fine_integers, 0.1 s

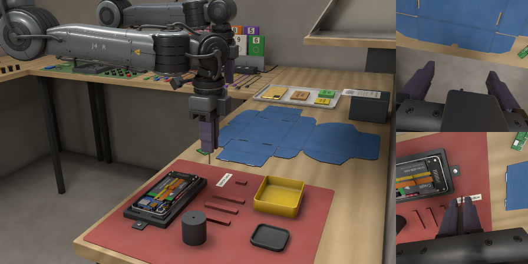R 439 -65 88, 0 0 -100, 0 100 0, 12. L 330 260 140, 0 0 -100, 0 -100 0, 94. Base. Camera 765 -754 426, -42 83 -37, 89 45 -2
43885,-6459,8842,31,31391,-3,1192,33016,26001,14017,31410,-3,-7,9400,0,0,0

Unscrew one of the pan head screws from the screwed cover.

43760,-6838,9342,57,31392,-7,17,33009,26003,14008,31410,-3,-8,9400,0,3,0
